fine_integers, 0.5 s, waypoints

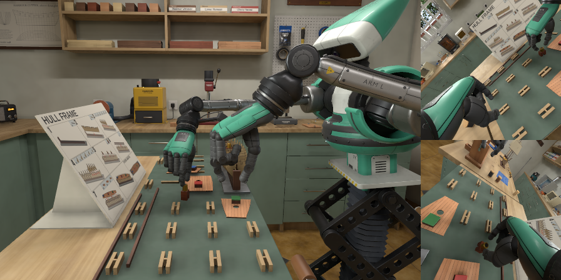R 573 203 68, 1 -1 -100, 16 99 0, 13, tips 15 27 124, 15 66 125, 6 44 74, -10 40 66, -21 39 60. L 440 470 172, 0 -1 -100, -100 6 0, 13, tips 15 -27 124, 15 -67 126, 7 -43 74, -10 -40 66, -22 -40 59. Base. Camera 442 970 335, 8 -98 -19, -100 -8 1
57293,20282,6805,2548,31205,-71,1277,1509,2724,12420,1507,6624,12546,607,4378,7406,-974,3995,6576,-2141,3863,5976,43984,47021,17194,21556,-22821,86,1258,1527,-2734,12422,1516,-6670,12579,652,-4314,7380,-984,-4043,6569,-2156,-3950,5921,0,0,0

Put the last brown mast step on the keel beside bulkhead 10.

57429,20263,5335,2553,31183,-59,1300,1519,2702,12423,1478,6666,12546,600,4367,7403,-983,4018,6515,-2119,3862,5979,43992,46986,17209,21557,-22824,82,1240,1534,-2742,12423,1502,-6647,12572,570,-4338,7379,-984,-4042,6581,-2126,-3941,5863,6,17,2
